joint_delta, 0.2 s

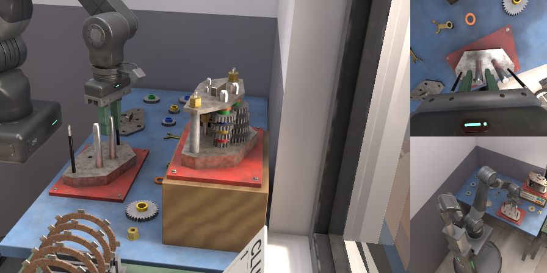R joints 16 30 104 0 46 4, 424 -173 118, 0 0 -100, -34 -94 0, 30. Torso joints 472. Base. Camera 748 -1104 566, -10 90 -44, 99 12 3

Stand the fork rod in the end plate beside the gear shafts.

R500470486500542500500 B500500500
